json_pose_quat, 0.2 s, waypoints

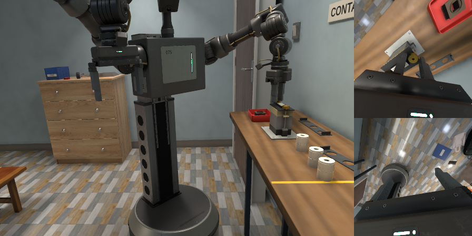R 448 -472 1064, 0 0 -100, 0 -100 0, 110. L 541 180 954, 0 0 -100, 6 100 0, 33. Base. Camera 1037 -747 1160, -76 60 -27, 63 78 -5
{"right": {"position": [0.448, -0.472, 1.064], "rotation": [0.000, -1.000, 0.000, 0.000], "gripper": 0.110}, "left": {"position": [0.541, 0.180, 0.954], "rotation": [0.001, -0.032, -1.000, -0.001], "gripper": 0.033}, "base": [0.000, 0.000, 0.000]}

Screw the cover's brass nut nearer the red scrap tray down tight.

{"left": {"gripper": 0.000}}
